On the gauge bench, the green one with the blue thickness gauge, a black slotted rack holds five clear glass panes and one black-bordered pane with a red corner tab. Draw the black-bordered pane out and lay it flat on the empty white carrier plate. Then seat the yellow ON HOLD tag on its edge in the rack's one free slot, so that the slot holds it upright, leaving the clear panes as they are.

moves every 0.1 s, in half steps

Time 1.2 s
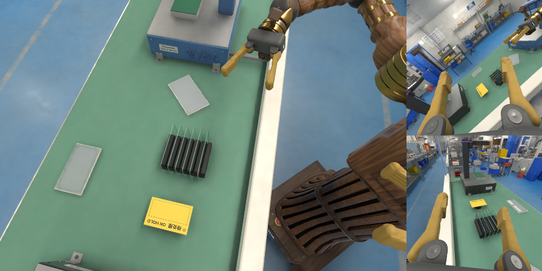C565 R525614339452518414417523552100e621614423 L561583267417507555554533577100e656564181

R504500501500500500460 L504500501
R499506502504498501460
R493520502511494499460
R482538500523488498460
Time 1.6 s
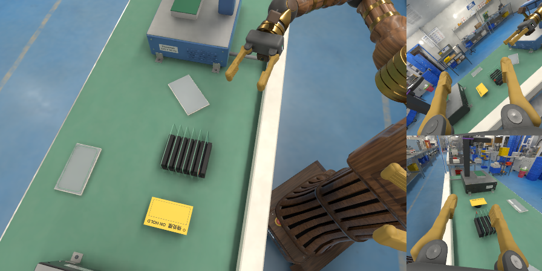C565 R524616339453521414416521551057e620614423 L561583267417507555554533577100e656564181

R473554500531482498460
R467564498537480497462
R466570500540478497500
R466572500542478497500
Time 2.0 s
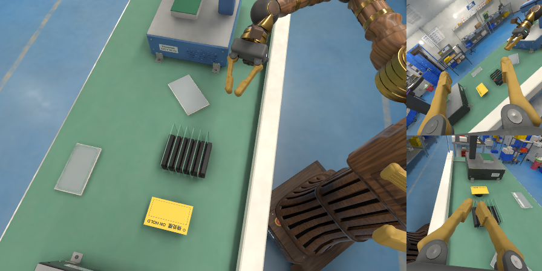C565 R518628339465540416411512543008e609609423 L561583267417507555554533577100e656564181

R465572501542478497500
R463574500542478497500
R463572500542478497500
R464576498542478497500
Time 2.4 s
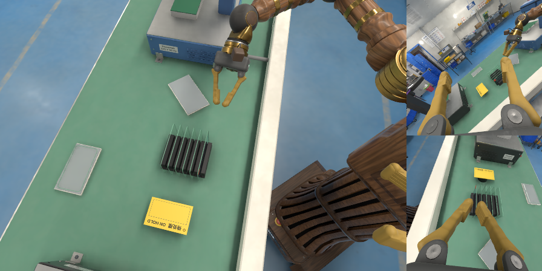C565 R511640338477561424406504533008e595606419 L561583267417507555554533577100e656564181

R464578495542478497500
R469582487534482498500
R474586475525486498500
R482578469516492500500
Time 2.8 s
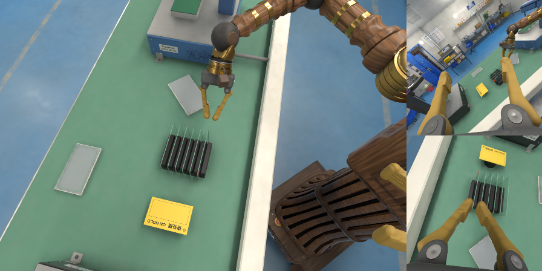C565 R505655335486575435403501522008e582607413 L561583267417507555554533577100e656564181

R488564468
R494542476
hold
R503506497
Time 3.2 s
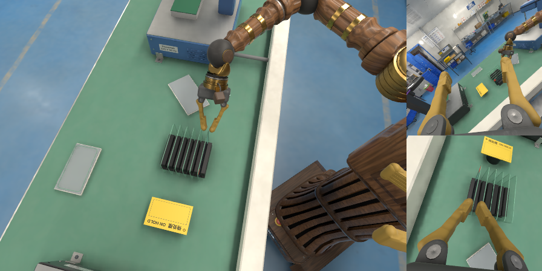C565 R504662331486576437402500522008e577608410 L561583267417507555554533577100e656564181

hold
hold
hold
hold
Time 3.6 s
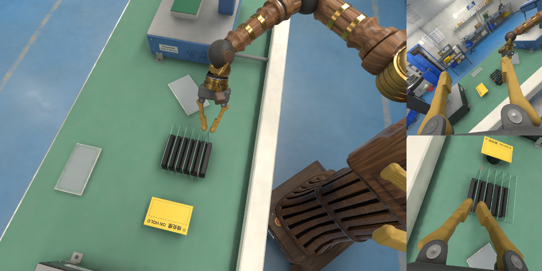C565 R504662331486576437402500522008e577608410 L561583267417507555554533577100e656564181

hold
hold
R505498504
R505496504
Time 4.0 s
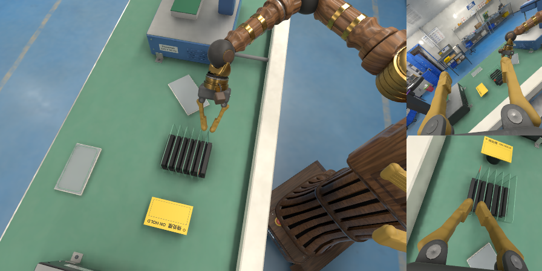C565 R504662331486576437402500522008e577608410 L561583267417507555554533577100e656564181

hold
hold
hold
R503502500
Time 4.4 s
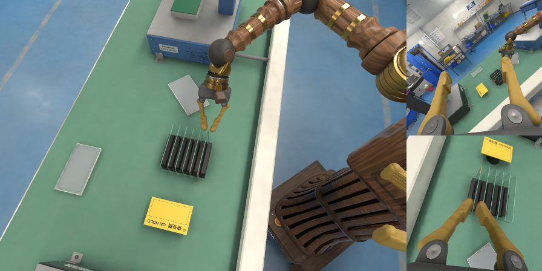C565 R504662331486576437402500522008e577608410 L561583267417507555554533577100e656564181

R499514489501500498500
R496528478
R492538469
R492540467
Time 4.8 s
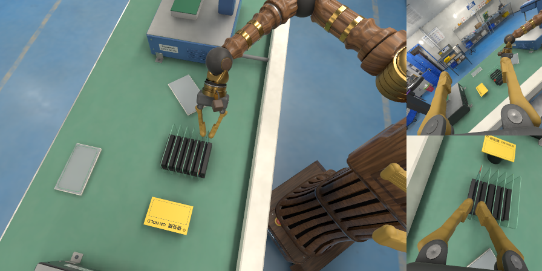C565 R503667327486577437402500522008e574609408 L561583267417507555554533577100e656564181

R497536470
R498532475
R500526479
R500520484
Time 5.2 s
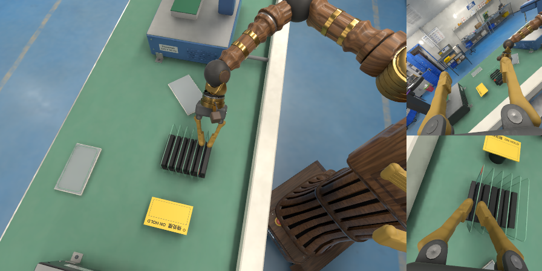C565 R502672323487577437402500522008e570611405 L561583267417507555554533577100e656564181

R501512490
hold
hold
hold
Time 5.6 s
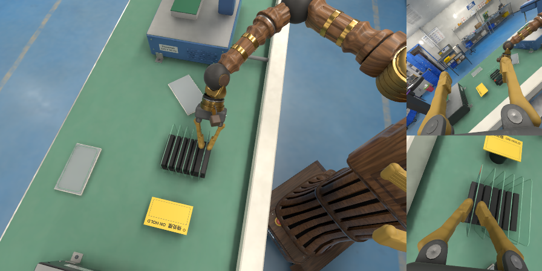C565 R502674321486577437402500522008e569611404 L561583267417507555554533577100e656564181

R503498503500500500492
hold
hold
hold
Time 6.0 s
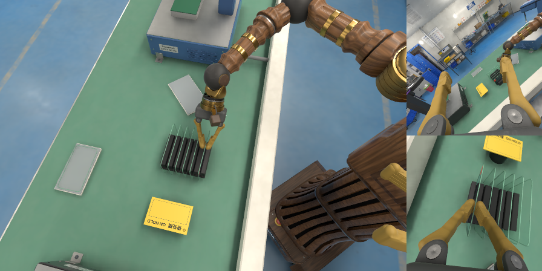C565 R502674322487577437402500522001e569611404 L561583267417507555554533577100e656564181

hold
hold
hold
hold
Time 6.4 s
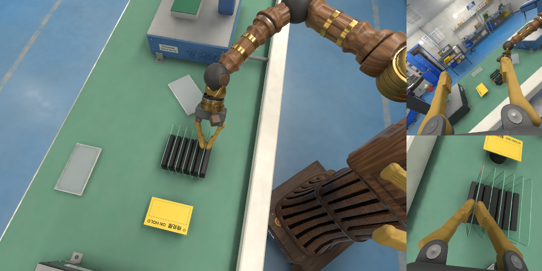C565 R502674322487577438402501522000e569611404 L561583267417507555554533577100e656564181

R503480500
R503458500
R502434501
R503418503
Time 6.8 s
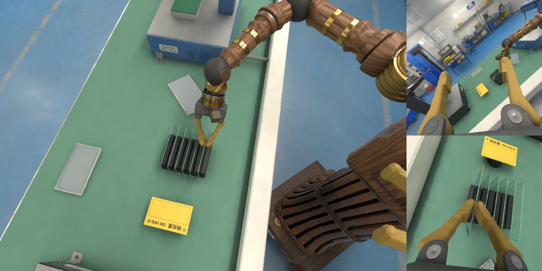C565 R502667322486577438402500522000e570610405 L561583267417507555554533577100e656564181

R503398503497502500500
R502384504496506499500
R500398516490516499500
R497424524483526498500
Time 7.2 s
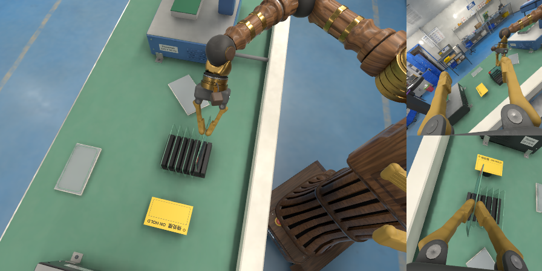C565 R502649323483575436404501527000e572608407 L561583267417507555554533577100e656564181

R497460531476536497500
R495480533474538496500
R497494534474540496500
R497498534474540496500
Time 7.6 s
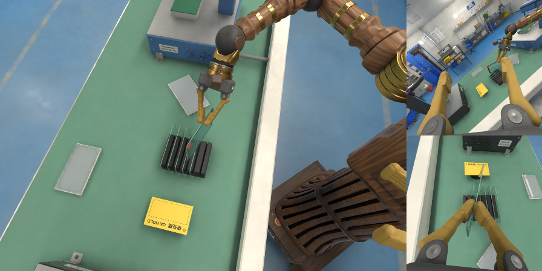C565 R500646328469566431413509548000e580608413 L561583267417507555554533577100e656564181

R497498537474540496500
R497498537474538496500e516494506
R495498536474538496500e513490503
R495498536476538497500
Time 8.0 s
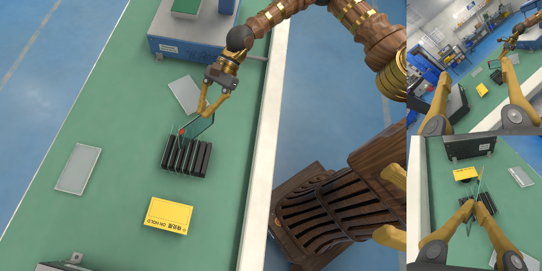C565 R499646333456557431424518563000e589607417 L561583267417507555554533577100e656564181

R497498531479534497500 L503498503
R498496530480530499500e494476495
R499498528484526500500e485454490
R498498533484528500500e481432486
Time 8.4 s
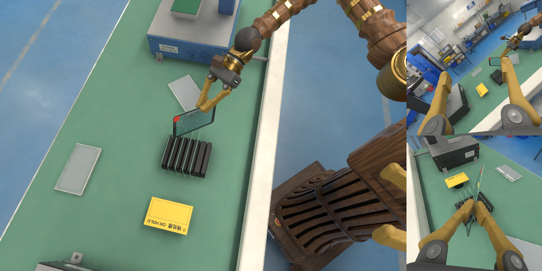C565 R498645338443549434438528574000e594602419 L561583267417507555554533577100e656564181

R498500536481532497500
R497498540477536496500
R497498543476538497500
R497498543476538497500e476466482
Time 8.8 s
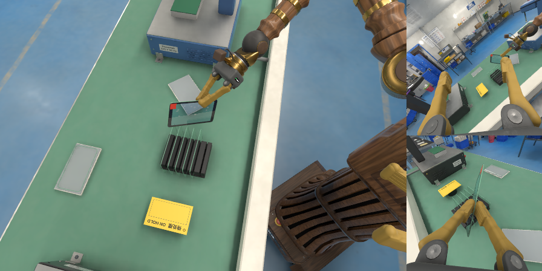C565 R498645343431543441455539581000e595589417 L561583267417507555554533577100e656564181

R497498546476538497500e478482486
R497500546476538497500e478500492
R497500546476538497500e478508494
R497500543476540497500e479516497
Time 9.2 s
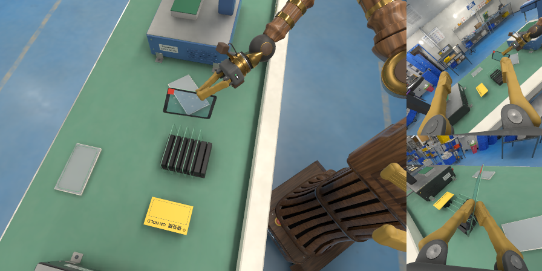C565 R496645351418535454477553582000e597587417 L561583267417507555554533577100e656564181

R497500543476540497500e479522497
R497500540476540497500e479532500
R497500540476538497500e477538502
R497502540476538497500e475542502
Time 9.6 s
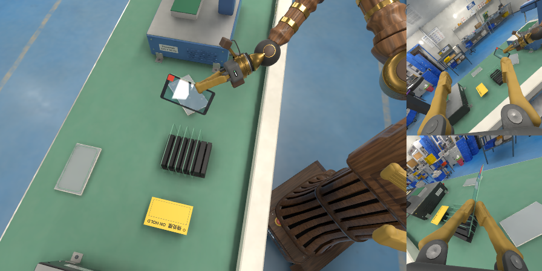C565 R495645357410531470497565576000e599591418 L561583267417507555554533577100e657564181

R499502541476538497500e473548500
R499510541474540496500e473554500
R499516541476538497500e467552498
R500532543477538496500e458550493
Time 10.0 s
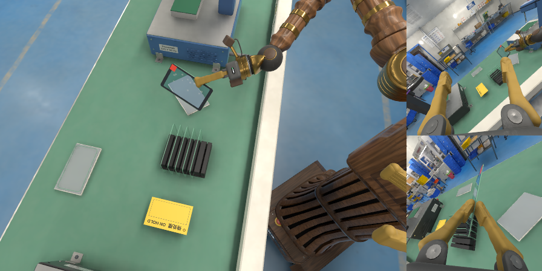C565 R495647363406530485513575565000e600597420 L561583267417507555554533577100e656564181

R499542544479536497500e453546491
R497558546477536496500e451554489
R498566548479534497500e450556488
R499572544480532499500e451558484 Le490518494
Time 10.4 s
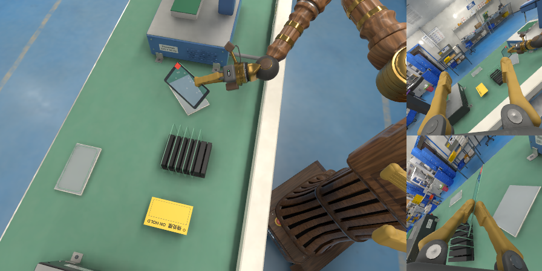C565 R494657371405532503529583548000e597605420 L561583267417507555554533577100e656564181

R499568544483528498500e458566485 Le487518494
R500568540484526497500e466574484
R500566540484526497500e476584485
R501570541484526497500e482590481
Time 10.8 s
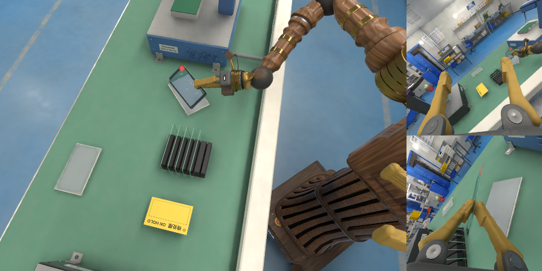C565 R493670378407534515537586534000e597617419 L561583267417507555554533577100e656564181

R501564535483524498500e480576480
R502554528486520498500e476558479
R504534517490512499500e470532482
R505518510e468512485
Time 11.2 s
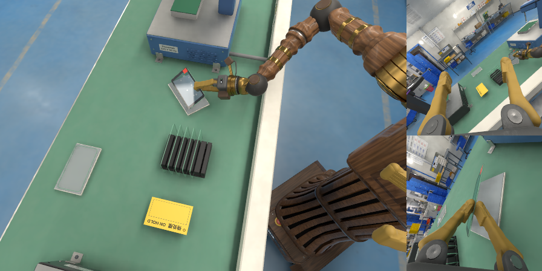C565 R493679383409535523541588524000e599630417 L561583267417507555554533577100e656564181

Re467498490
R504500501498500499500
hold
hold
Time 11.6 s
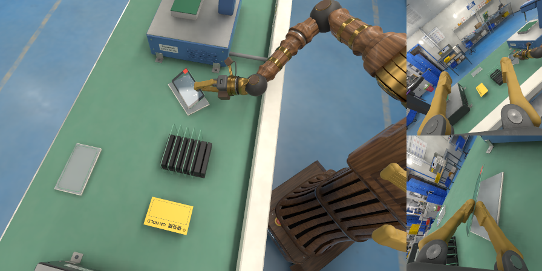C565 R493679383410536523541588523000e599631417 L561583267417507555554533577100e656564181

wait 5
R504498498
hold
hold
hold
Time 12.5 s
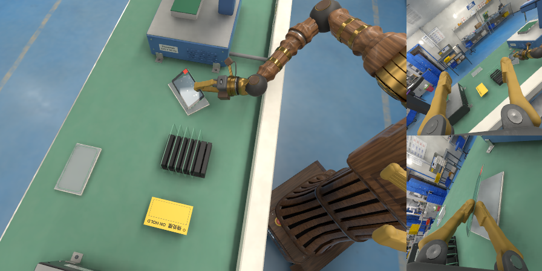C565 R493679383410536523541588523000e599631417 L561583267417507555554533577100e656564181

R504508501499500502500e471508488
R506514500497500503500e475518486
R506520500499500504500e479526484
R505516497499498504500e478522486
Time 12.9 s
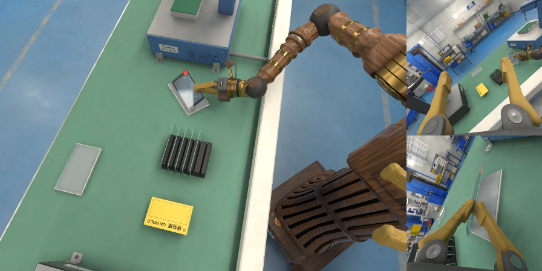C565 R493682383409534524540589523000e600634416 L561583267417507555554533577100e656564181

R506512500
R506506500499498502512
R504500501
hold
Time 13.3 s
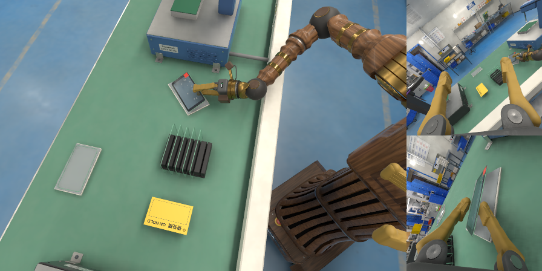C565 R493683382409534523538589523018e601636416 L561583267417507555554533577100e656564181

hold
R504500501500500497517
R506500502506500487500e460488491
R506502502512500474500e450478491
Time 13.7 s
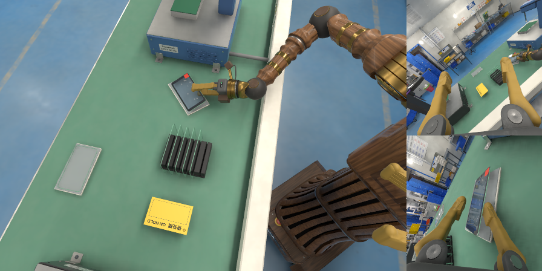C565 R493683382410537524542587525035e600636416 L561583267417507555554533577100e656564181

R509502502519500466500e448480489
R510502504518500468500e448478489
R516502506514500472500e455482490
R519500509510500479500
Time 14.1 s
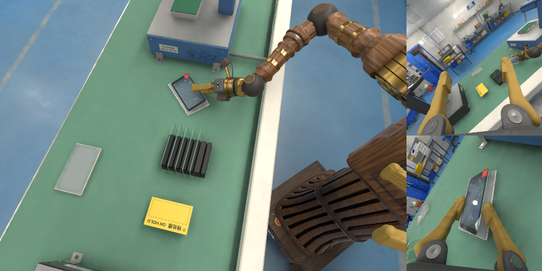C565 R494684383418550528557575533035e598633416 L561583267417507555554533577100e656564181

R522502508507500482500
R522500511506500487500
R522498511
R524494513502500494500
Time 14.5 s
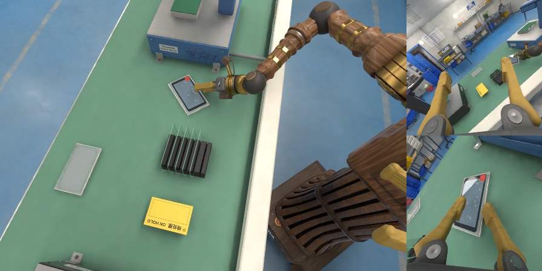C565 R498684385422554530562570536035e599632417 L561583267417507555554533577100e656564181

R522484511
R519476509
R513480506
hold
